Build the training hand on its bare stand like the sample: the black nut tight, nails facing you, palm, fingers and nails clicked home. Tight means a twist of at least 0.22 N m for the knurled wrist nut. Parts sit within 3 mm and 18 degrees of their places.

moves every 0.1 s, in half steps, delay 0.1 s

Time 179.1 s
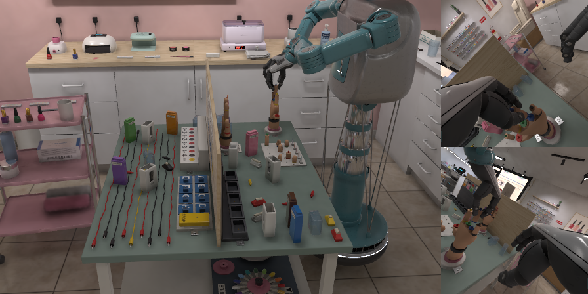C527 R568679794474589463418459461058t515510624i521583625m504583625e632615879 L565676751500600500600500505009t516466624i522443625m504440625e588623679

hold
L500502500
L499506501499500501500
L500508503
L502510504497500500500
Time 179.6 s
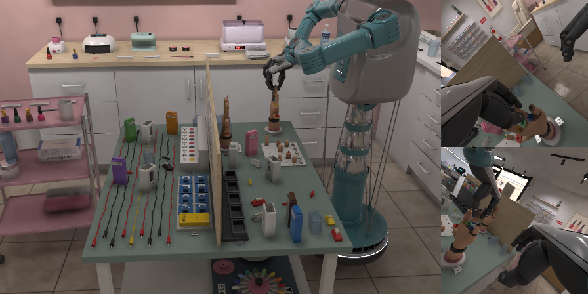C527 R568679794474589463418459461058t515510624i521583625m504583625e632614879 L565677751499600500600501505009t516466624i522443625m504440625e589623679

L502512504496500502500
L500512503
L500512503
L499510501
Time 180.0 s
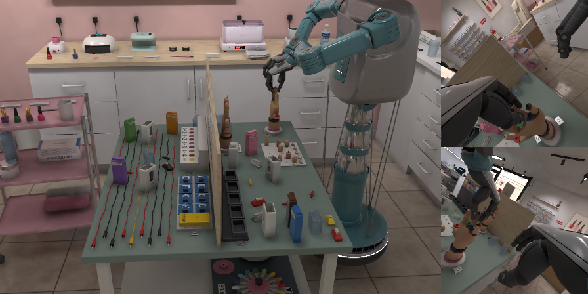C527 R568679794474589463418459461058t515510624i521583625m504583625e632614879 L565679752498600498600502505009t516466624i522443625m504440625e589624681

L499510501
L500510500
L500508500
L500506500
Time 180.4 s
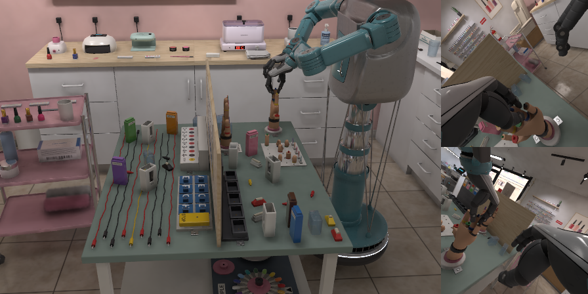C527 R568679794474589463418459461058t515510624i521583625m504583625e632614879 L565681752498600498600502505009t516466624i522443625m504440625e589626681

hold
hold
L500500500499500499500t500493498i499505498
Lt500497499i500502499m500501499
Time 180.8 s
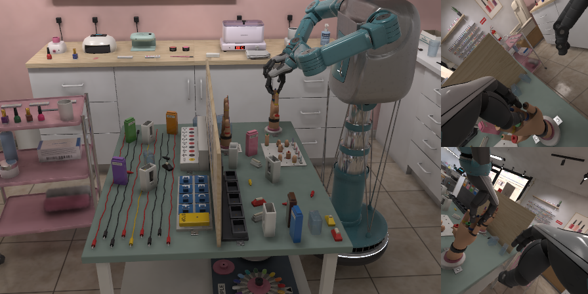C527 R568679794474589463418459461058t515510624i521583625m504583625e632614879 L565681752498600498600502505009t516466624i522443625m504440625e589626681

Lt500501500i500499500m500499500
Lt500501500i500499500
Lt500502500i500498500m500498500
Lt500502500i500498500m500497500
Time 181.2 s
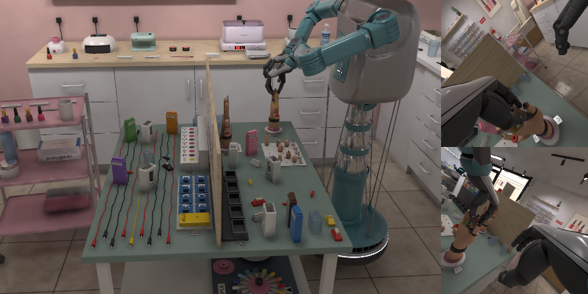C527 R568679794474589463418459461058t515510624i521583625m504583625e632614879 L565681752499600497600501505013t515468624i522442625m503438625e589626681

Lt500503500i500496500m500496500
Lt500502500i500495500m500498500
hold
hold
